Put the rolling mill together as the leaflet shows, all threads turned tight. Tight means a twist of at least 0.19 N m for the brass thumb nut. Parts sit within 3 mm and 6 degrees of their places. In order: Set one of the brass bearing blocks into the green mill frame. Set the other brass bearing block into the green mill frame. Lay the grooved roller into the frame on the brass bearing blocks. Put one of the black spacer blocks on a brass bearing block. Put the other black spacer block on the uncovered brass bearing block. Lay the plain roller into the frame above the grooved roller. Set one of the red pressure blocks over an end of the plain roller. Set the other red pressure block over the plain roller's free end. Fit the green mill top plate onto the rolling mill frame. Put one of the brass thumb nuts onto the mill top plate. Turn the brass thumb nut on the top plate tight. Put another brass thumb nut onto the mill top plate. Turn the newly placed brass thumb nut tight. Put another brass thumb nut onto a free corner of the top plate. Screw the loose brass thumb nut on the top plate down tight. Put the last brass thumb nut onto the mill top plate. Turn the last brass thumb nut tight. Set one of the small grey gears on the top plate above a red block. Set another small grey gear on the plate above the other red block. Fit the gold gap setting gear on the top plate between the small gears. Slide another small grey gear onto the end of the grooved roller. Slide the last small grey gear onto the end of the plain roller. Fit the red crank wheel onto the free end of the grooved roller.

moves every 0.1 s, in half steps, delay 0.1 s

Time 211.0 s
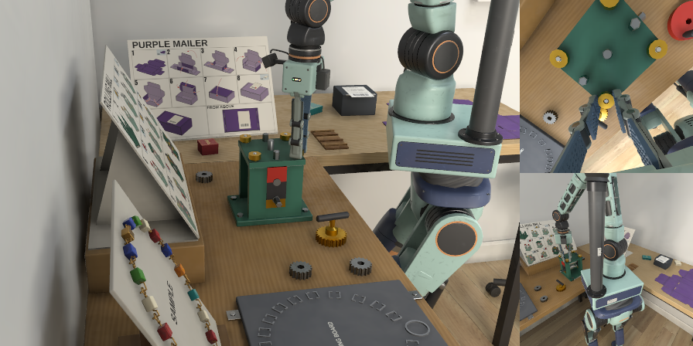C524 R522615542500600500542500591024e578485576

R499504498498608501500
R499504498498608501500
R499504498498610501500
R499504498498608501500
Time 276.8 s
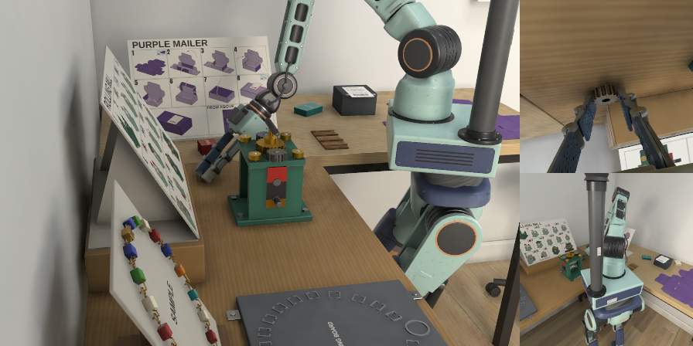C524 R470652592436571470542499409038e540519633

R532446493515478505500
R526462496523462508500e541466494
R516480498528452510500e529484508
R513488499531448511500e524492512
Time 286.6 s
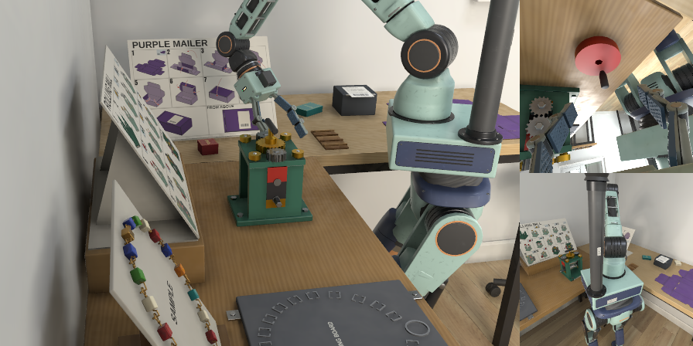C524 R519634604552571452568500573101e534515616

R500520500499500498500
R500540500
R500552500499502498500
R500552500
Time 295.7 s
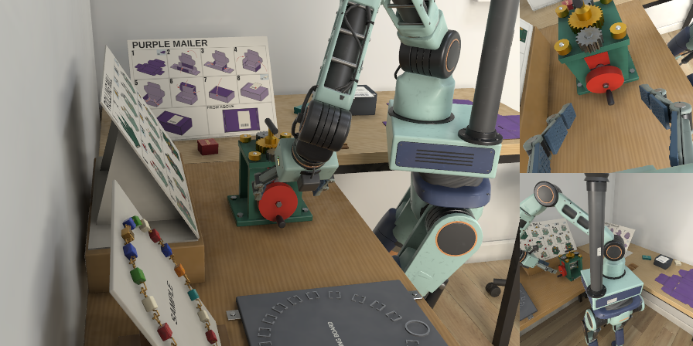C524 R517627514485572568598500521112e553518527

R502490480
hold
hold
hold
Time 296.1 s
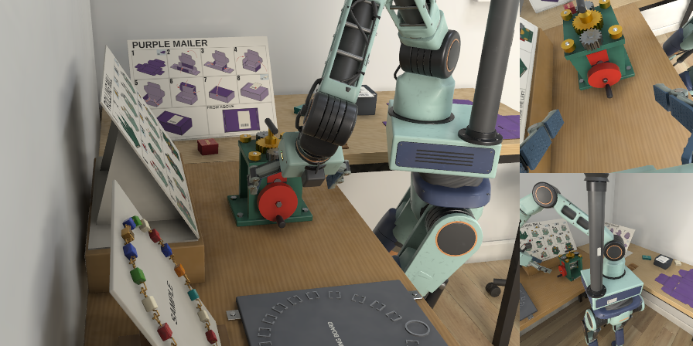C524 R518623509486571569598499520138e554519525

hold
hold
hold
hold
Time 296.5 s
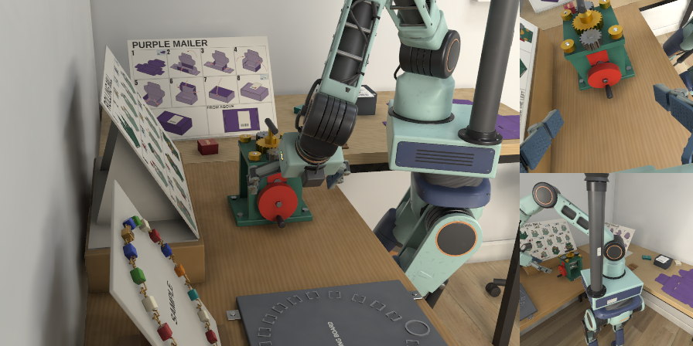C524 R518624509486571569598499520138e554519525

hold
hold
hold
hold
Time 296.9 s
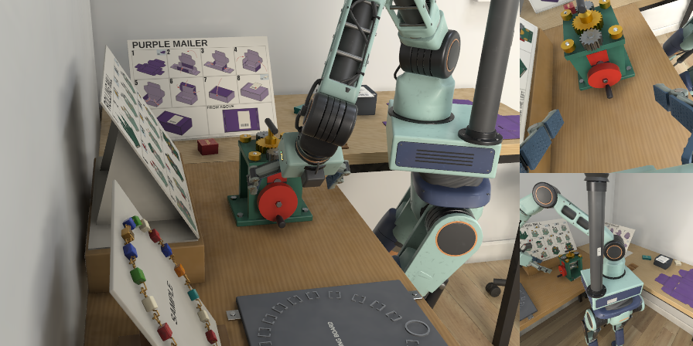C524 R518624509486571569598499520138e554519525

done
